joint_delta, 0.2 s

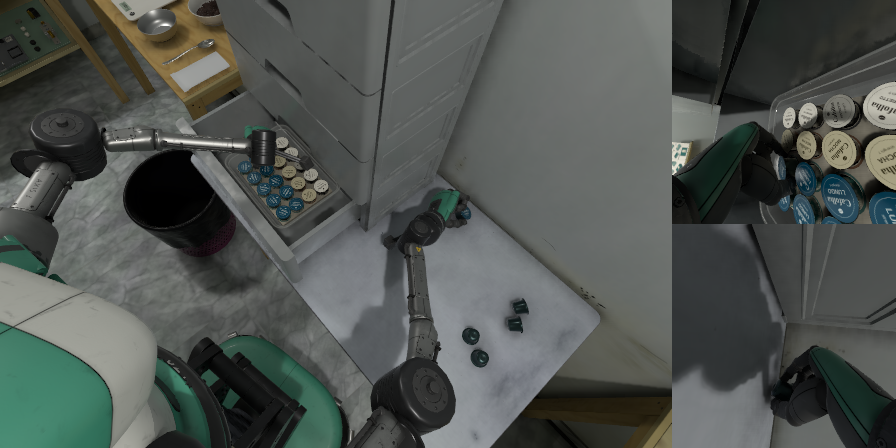R joints 65 17 -77 49 -9 -39 28, 749 -186 17, 52 -61 -60, 81 58 10, 12, tips 15 28 125, 15 66 126, 7 43 74, -10 40 66, -22 39 60. L joints 86 44 -101 87 42 -87 74, 561 317 55, -24 37 -90, -86 -50 3, 16, tips 13 -25 124, 15 -68 125, 7 -45 63, -10 -43 56, -22 -42 51. Torso joints 235. Base. Camera 235 -205 850, 33 28 -90, 60 -80 -3

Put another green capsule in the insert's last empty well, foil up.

R501500500500502500498488t501510497i501491497m500500497r500500497l501500498 L500500500500500501500507t500506500i500494500m500500502r500501501l500501501 B500500500
